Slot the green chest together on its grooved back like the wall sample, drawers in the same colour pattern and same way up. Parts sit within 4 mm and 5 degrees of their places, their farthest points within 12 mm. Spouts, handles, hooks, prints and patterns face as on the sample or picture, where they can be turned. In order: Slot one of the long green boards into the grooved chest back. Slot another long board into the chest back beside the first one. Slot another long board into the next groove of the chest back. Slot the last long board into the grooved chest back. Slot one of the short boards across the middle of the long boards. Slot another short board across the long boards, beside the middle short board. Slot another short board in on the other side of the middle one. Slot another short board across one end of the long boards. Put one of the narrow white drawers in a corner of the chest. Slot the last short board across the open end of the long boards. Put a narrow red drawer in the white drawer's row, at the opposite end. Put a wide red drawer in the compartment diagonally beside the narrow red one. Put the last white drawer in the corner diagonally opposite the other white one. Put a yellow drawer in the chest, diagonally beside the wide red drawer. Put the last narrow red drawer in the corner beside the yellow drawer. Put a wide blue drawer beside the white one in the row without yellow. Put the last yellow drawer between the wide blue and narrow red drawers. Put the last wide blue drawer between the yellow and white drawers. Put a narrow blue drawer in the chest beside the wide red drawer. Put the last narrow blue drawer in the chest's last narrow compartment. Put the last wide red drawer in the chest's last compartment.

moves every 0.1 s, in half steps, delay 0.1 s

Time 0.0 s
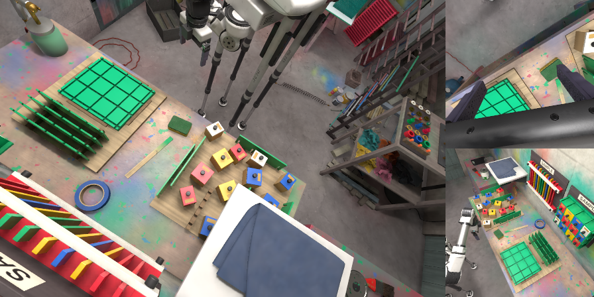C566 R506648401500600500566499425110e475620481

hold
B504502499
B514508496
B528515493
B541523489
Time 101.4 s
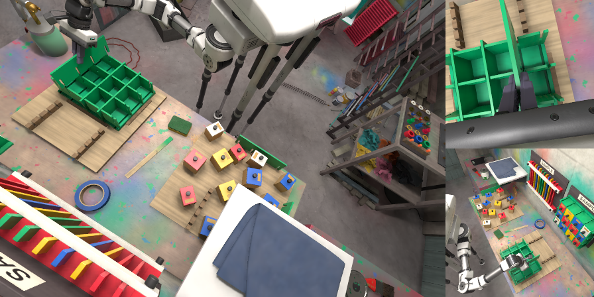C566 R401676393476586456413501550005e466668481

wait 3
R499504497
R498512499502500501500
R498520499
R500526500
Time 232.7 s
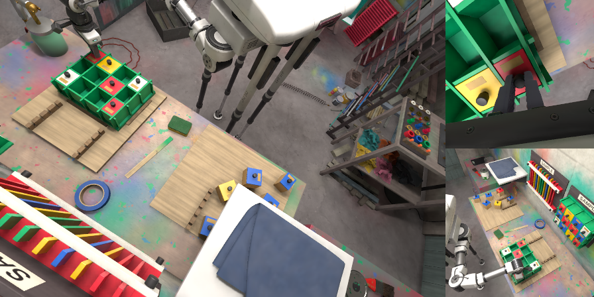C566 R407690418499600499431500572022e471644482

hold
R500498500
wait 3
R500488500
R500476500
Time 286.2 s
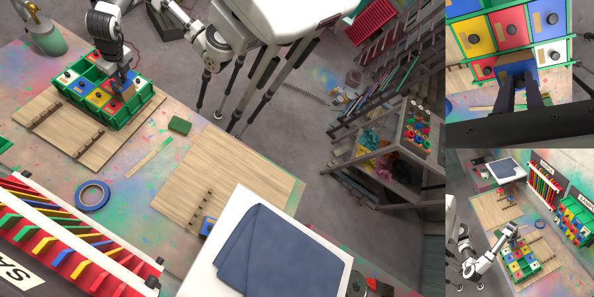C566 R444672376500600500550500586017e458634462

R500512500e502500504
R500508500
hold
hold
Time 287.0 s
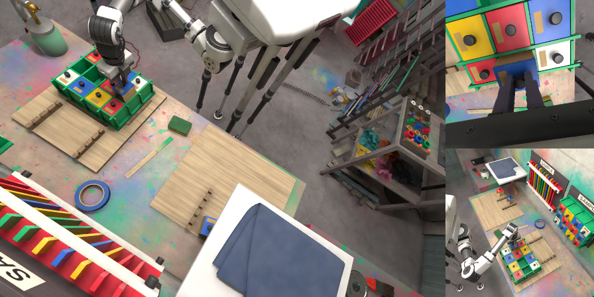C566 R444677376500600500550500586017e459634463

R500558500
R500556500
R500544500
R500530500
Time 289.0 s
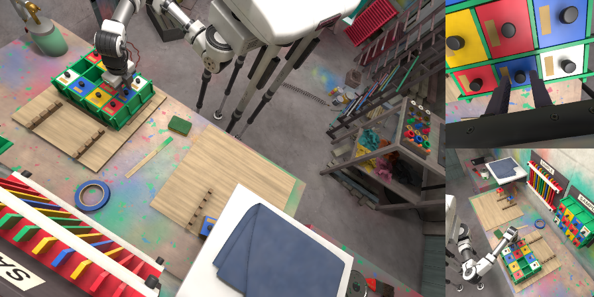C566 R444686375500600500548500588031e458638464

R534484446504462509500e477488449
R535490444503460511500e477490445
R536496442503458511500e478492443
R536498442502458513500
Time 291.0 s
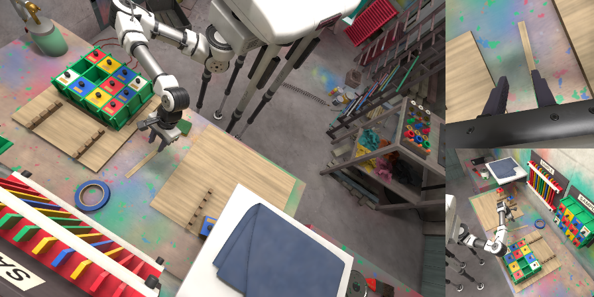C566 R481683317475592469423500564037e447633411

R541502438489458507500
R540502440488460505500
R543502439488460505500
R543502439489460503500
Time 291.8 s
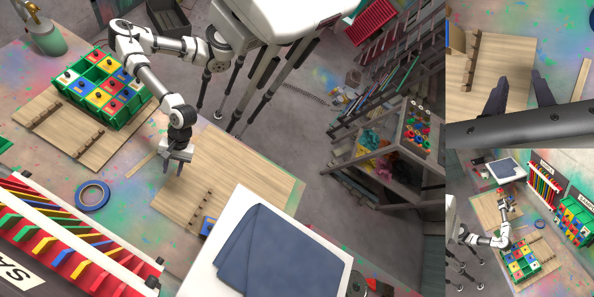C566 R498684293493584446401501513037e447641396

R546502441488458500500
R543502442488460497500
R545502443488460497500
R545502443488460497500
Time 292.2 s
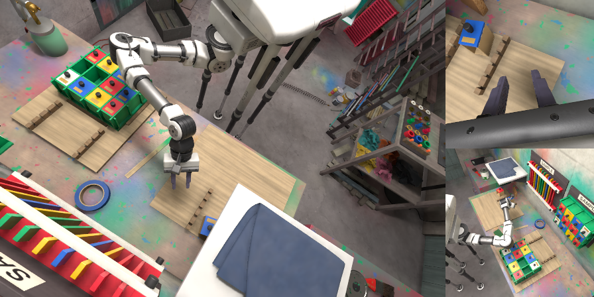C566 R507684281509579440401501485037e448648389

R547502444489460496500
R547502444489460496500
R547502444489458496500
R546502446490458494500
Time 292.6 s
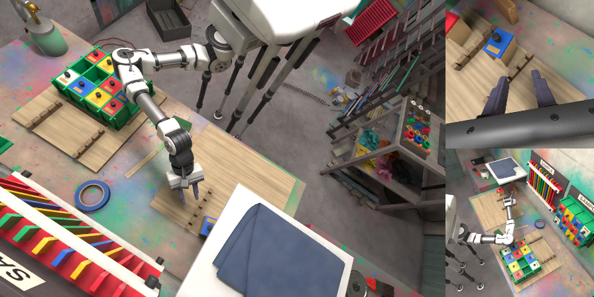C566 R516685270528574439409501459037e450655381

R546502446490460494500
R548500447491460492500
R547500448491460492500
R546502450491460492500
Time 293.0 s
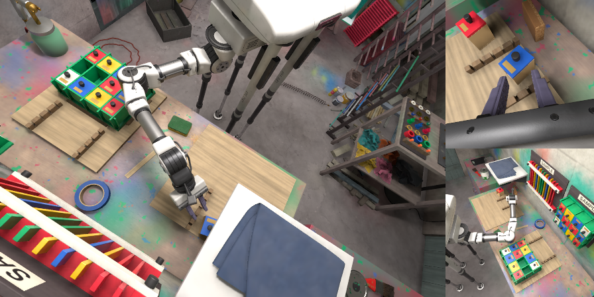C566 R526685259548568445424501435037e456664370

R544502452491462492500
R537502461493468491500
R522502474496478495500
R510500487
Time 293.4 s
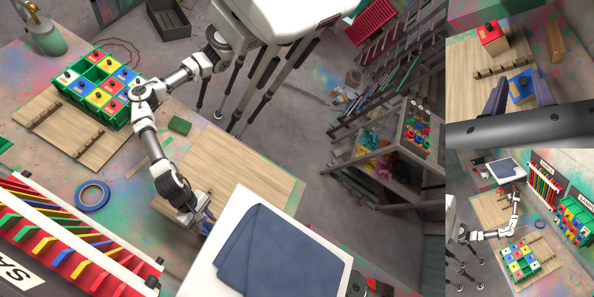C566 R534685250565562456443501418037e465671358

R505500496498496499500
hold
R500500500500500500500
hold
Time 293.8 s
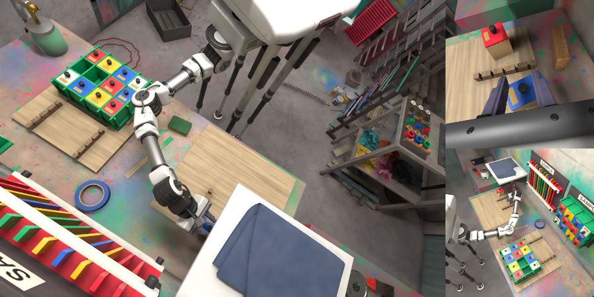C566 R536685248568561458448500415037e467672356

hold
hold
R499508502
R499518502
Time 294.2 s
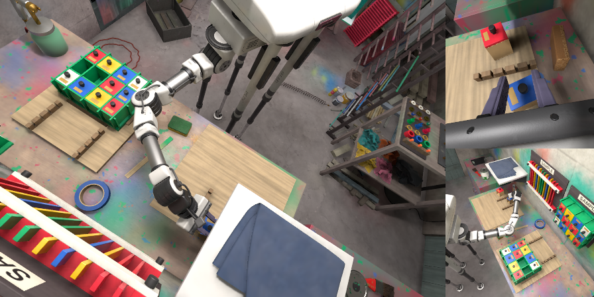C566 R536685248567561458447500415037e467672356

R499534502
R500542500
R500538500
R500524500500498500464
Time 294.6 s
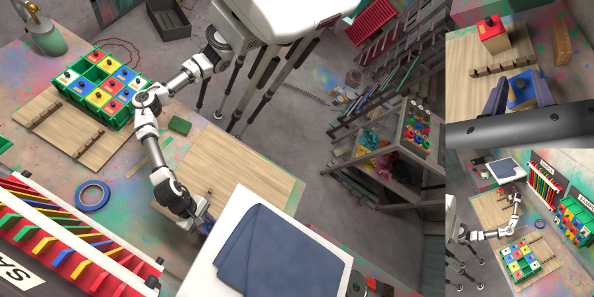C566 R535692248567561458447500415037e467675356

R499512502
R500506500
R500504500
hold
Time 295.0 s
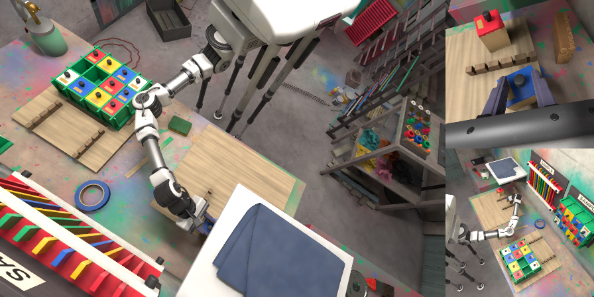C566 R535694248568561459448500415033e467677357

hold
hold
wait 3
R500488500
R500470500
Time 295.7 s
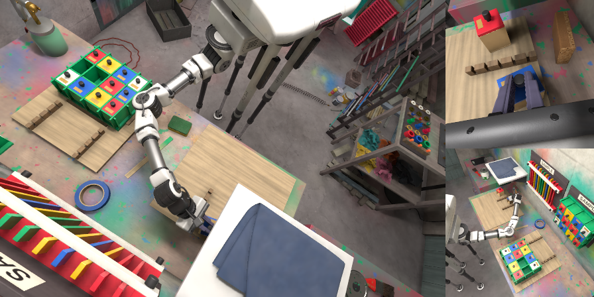C566 R535694248568561459448500415016e467677357

R496442502500502500500
R492420509500506500500
R475410523500518500500
R458416540500530500500
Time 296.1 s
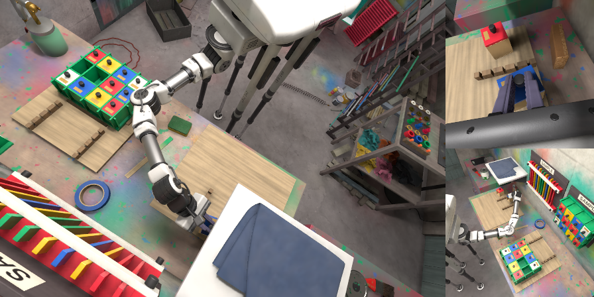C566 R534682250567561457446500416016e466672357

R442434552498538499500e439462573
R439452557499540497500
R438468559501542498500
R438474559500542500500
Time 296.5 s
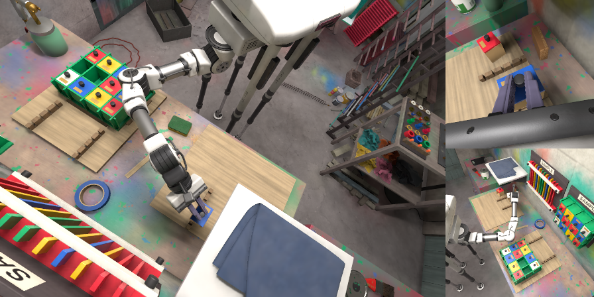C566 R523670260554560441426501433016e456663370

R437482560500542500500
R435486559500542500500
R435490559500542500500e474470580
R436490562500542500500e479472578
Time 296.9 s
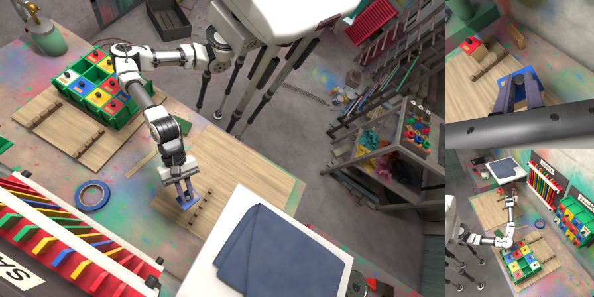C566 R510667272534561428410500457016e447655388

R436492562500542500500
R435494564502542501500
R436492562501542498500
R435492564501542498500
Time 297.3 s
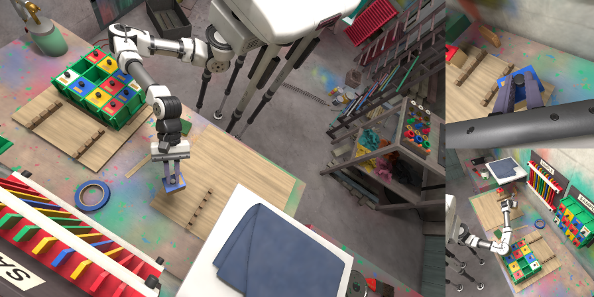C566 R498665284512561422401500485016e444650403

R435492564500542500500
R436492565500542500500
R435492566500542500500
R435492566502542501500
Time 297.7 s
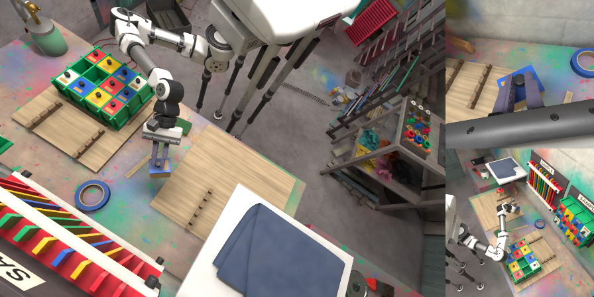C566 R485664297490561421401501514016e443645417

R435492566502542501500
R437494567500542500500
R436494569500542500500
R436494569500544500500
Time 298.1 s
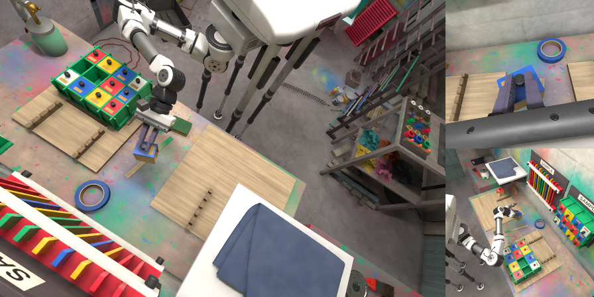C566 R472662310467561428409501541016e445641428

R436496569502544501500
R438496570502542501500
R438496570500542500500e519476543
R440496571500542500500
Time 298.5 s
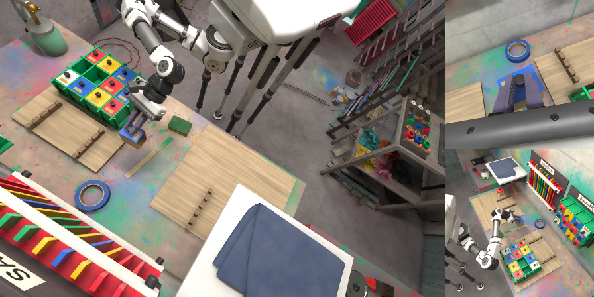C566 R459661324448561440425500566016e447637437

R440498571500542500500
R439500573501542498500
R439500573501542498500
R440500574502542501500
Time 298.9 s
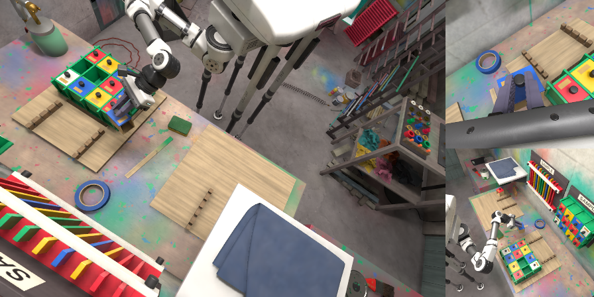C566 R447661338434562458447501585016e451634445

R443500573502542501500
R443500573500544500500
R443500573500544500500
R443500573500542500500
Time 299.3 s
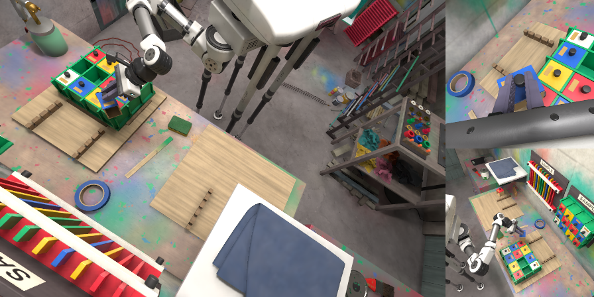C566 R435661353424562479474501597016e454631451

R442500575500542500500
R445500574500542500500
R445500574502542501500
R448498574502542501500
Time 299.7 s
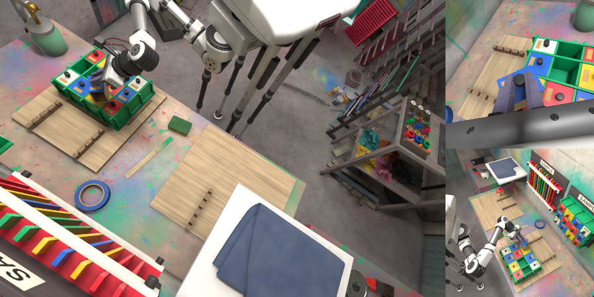C566 R423661367422562502503500600016e456630455

R447500575500542500500
R448500574500542500500
R448500574500542500500
R449500572502542501500
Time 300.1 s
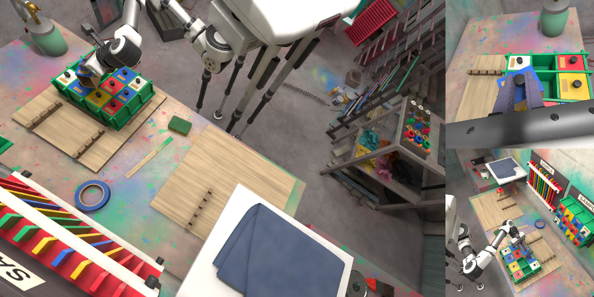C566 R412661382426562525531500595016e458629458

R450504573500542500500
R450508573500542500500
R452514569500540500500
R457522561502536501500
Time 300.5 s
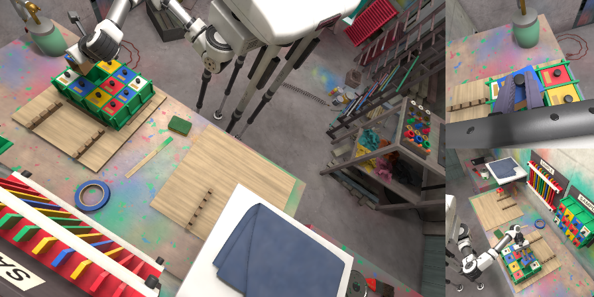C566 R402663396436562545557500582016e459629459

R471528541502526501500e494504494
R484526523500514500500e498498496
R495516509e501496498
hold
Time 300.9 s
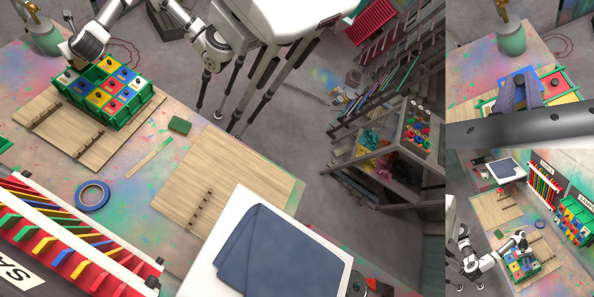C566 R396668404444562555570499572016e458629458

R500502500500500500500
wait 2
R501500498
R500502496
R500506496501500503500
